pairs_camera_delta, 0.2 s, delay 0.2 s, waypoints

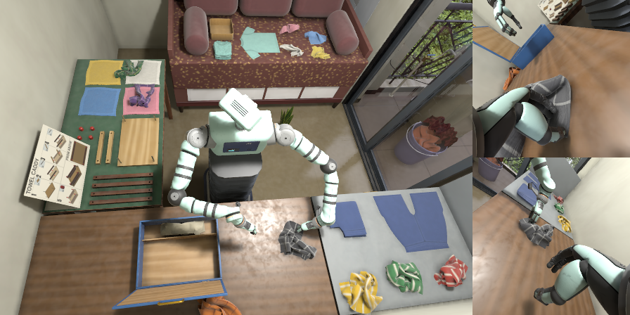R 60 383 1398, -10 45 89, 91 40 -11, 41, tips 13 13 104, 18 66 105, 4 66 105. L 396 431 1585, -11 46 88, 92 -28 26, 27, tips 13 -19 104, 18 -59 105, 4 -59 105. Base. Camera 1580, 9 -45 -89

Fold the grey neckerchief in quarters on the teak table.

R: rotation rx=-0.3 ry=+0.5 rz=+0.6 grip=+1 thumb thumb_x=+0 thumb_y=+0 thumb_z=+0 index index_x=+0 index_y=+1 index_z=+0 middle middle_x=+0 middle_y=+0 middle_z=+0 | L: position x=+0 y=+1 z=+2 rotation rx=-0.2 ry=+0.0 rz=-0.5 grip=+1 thumb thumb_x=+0 thumb_y=+0 thumb_z=+0 index index_x=+0 index_y=+0 index_z=+0 middle middle_x=+0 middle_y=+0 middle_z=+0 | base forward=+0 left=-1 turn_left=+0.0
